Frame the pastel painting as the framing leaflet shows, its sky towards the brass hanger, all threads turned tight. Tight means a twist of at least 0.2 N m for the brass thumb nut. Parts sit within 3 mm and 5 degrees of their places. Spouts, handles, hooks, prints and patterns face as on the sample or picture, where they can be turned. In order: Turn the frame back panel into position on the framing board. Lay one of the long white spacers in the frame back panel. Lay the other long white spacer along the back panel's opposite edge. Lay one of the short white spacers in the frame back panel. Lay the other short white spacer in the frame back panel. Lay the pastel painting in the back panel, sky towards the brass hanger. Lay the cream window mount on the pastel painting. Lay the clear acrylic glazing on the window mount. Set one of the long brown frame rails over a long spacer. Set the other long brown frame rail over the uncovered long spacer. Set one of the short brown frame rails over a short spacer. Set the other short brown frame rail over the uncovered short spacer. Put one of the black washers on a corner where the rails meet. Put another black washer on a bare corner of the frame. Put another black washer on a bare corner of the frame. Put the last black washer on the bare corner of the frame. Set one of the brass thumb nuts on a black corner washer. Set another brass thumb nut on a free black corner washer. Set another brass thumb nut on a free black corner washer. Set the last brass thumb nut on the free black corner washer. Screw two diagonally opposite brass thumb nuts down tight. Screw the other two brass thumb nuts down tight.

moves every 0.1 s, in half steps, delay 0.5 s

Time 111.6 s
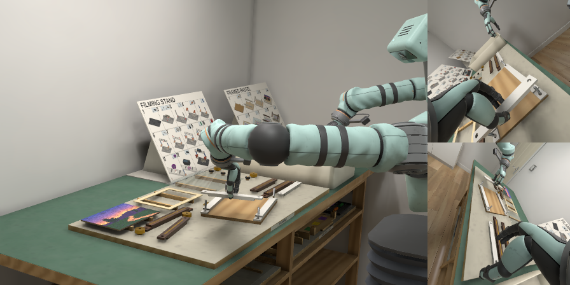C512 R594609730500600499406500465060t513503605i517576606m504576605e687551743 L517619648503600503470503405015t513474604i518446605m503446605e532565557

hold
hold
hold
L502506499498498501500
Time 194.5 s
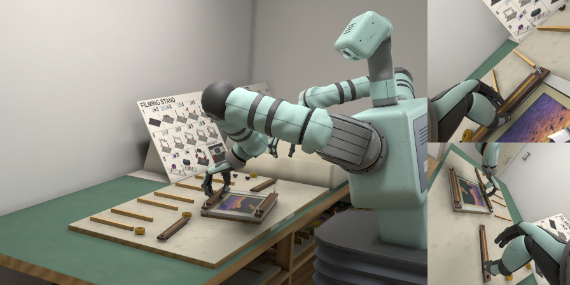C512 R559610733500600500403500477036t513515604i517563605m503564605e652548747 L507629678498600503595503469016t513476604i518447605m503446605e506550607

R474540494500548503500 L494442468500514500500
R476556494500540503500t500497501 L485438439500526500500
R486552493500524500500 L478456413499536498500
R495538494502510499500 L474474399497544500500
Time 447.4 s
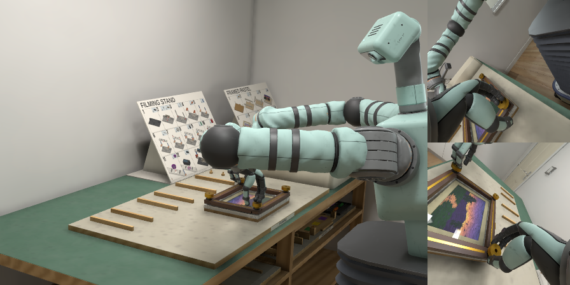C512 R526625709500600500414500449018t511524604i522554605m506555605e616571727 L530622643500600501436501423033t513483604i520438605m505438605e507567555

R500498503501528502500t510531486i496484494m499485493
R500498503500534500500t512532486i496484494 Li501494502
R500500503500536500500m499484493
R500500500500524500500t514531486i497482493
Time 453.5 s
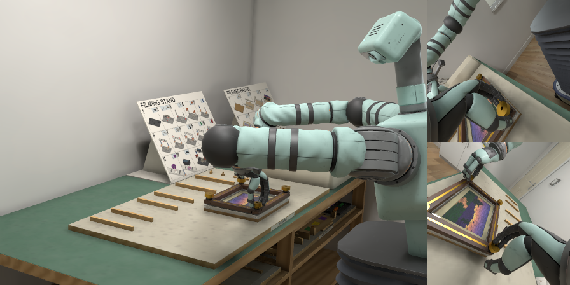C512 R530622712499600499423499436033t513516605i520561605m505562605e619571727 L534625647500600500436500423025t513480604i520442605m506442606e508567560

Ri501506500
Rm500505501
hold
Ri501506501 L501498502500506500500
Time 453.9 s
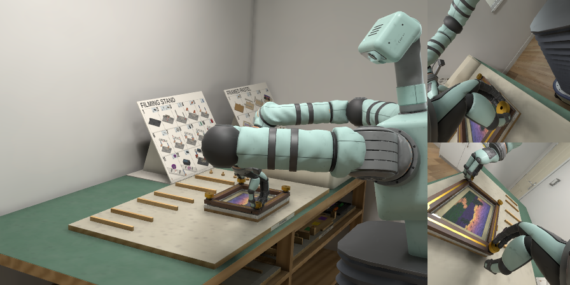C512 R530622712499600499423499436033t513516605i520561606m505562605e619571727 L534625647500600500436500423018t513476604i520444605m505445604e508567560

L501498502500518500500
L500498500500526500500
Ri501506501 L500498500500528500500
L500498500500528500500
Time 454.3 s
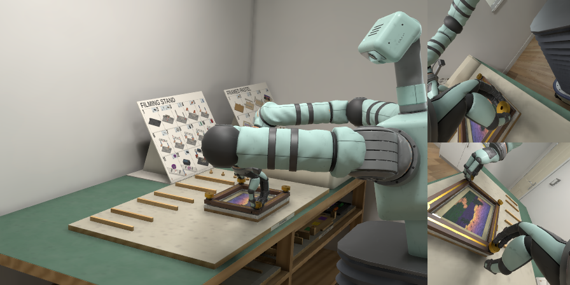C512 R530622712499600499423499436033t513516605i520561605m505562605e619571727 L534625647500600500436500423018t513476604i520445605m506445604e508567560

Ri501506501 L500498500500528500500
L500498500500526500500
L500498500500526500500
L500498500500528500500
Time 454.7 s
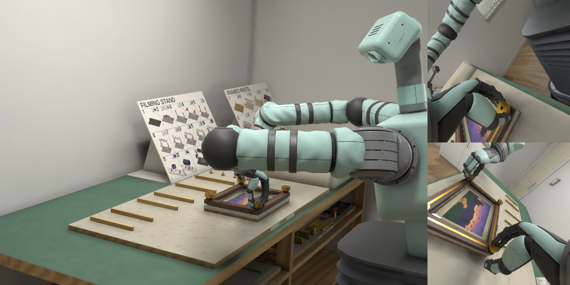C512 R530622712499600499423499436033t513516605i520562605m505562605e619571727 L534625647500600500426500433018t513476604i520445604m506445604e508569562

Rm500504502 L500498500500528500500
L500500500500528500500
L500500500500530500500
L500498500500534500500
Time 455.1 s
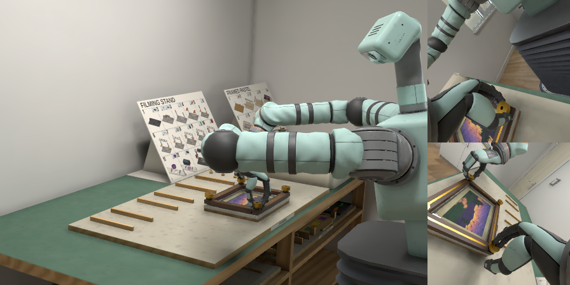C512 R530622712499600499423499436033t513516605i520562605m505563605e619571727 L534625648500600500414500450018t513476604i520445604m506445604e508571566

L500500500500538500500
Rm500503502 L500500500498530501500
Ri501507501 L500498500498514501500
hold
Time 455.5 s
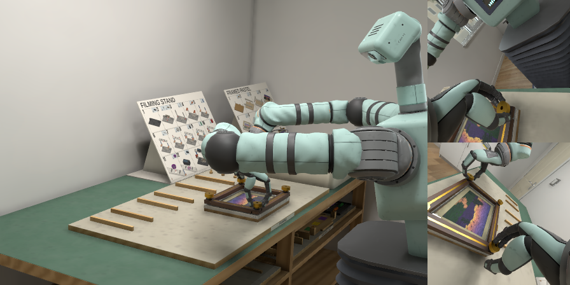C512 R530622712499600499423499436033t513516605i520562605m505563605e619571727 L534625648500600500405500470018t513476604i520445604m506445604e509573571

hold
Lt501483494i499508498m499507497
L499496498t500499500i500500501m500501500
Lt500501500i500499500m500499500
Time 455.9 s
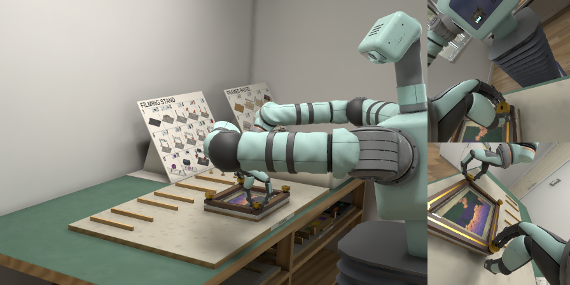C512 R530622712499600499423499436033t513516605i520562605m505563605e619571727 L534625648500600500400500493018t513476604i520445604m506445604e511573577

L500496500t500502500i500499500m500499500
Rm501503502 Li500498499m500498499
L499500498500492500500t500502500i500498500m500498500
L500500497500456500500t500505500i499494500m500495500e490494464
L500498497500416500500i499495500
Rm500502502 L499498498502398499500t500503500i499498500
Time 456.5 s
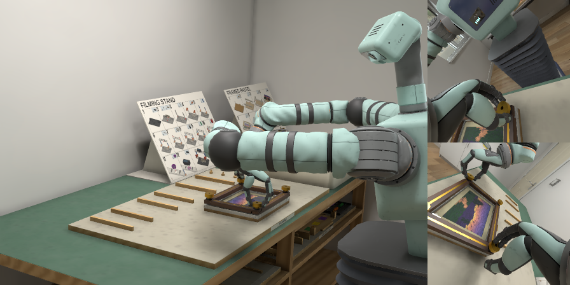C512 R530622712499600499423499436033t513516605i520562605m505563605e619571727 L534625648500600500400500493022t513478604i521444605m506444605e511573577

L499498498502402499500e488472434
L500498500502440499500
L500496500502480499500
L500498500502496499500
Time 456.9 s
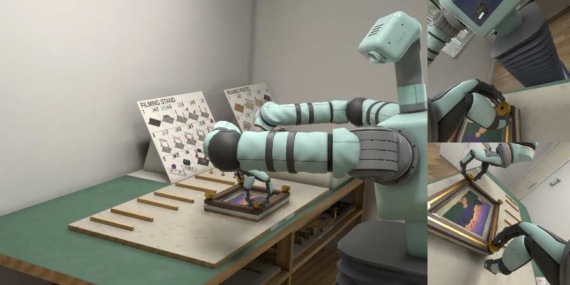C512 R530622713499600499423498436034t513516605i520562605m506563605e619571727 L534625648499600499402499478027t513481604i521441605m506441605e510572574

hold
hold
hold
hold
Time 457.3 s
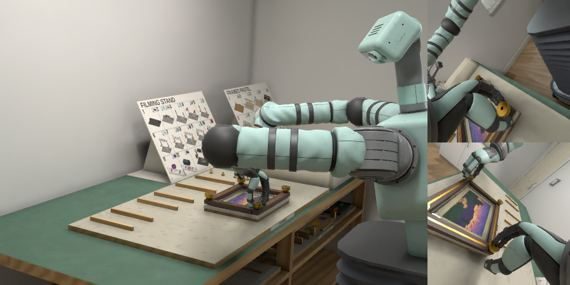C512 R530622712499600499423499436033t513516605i520562605m505562605e619571727 L534625648500600500434499425032t513484604i520439605m506438605e508567561

L499500498
hold
Rm500503501
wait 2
Lt500495500i500504500m500505500
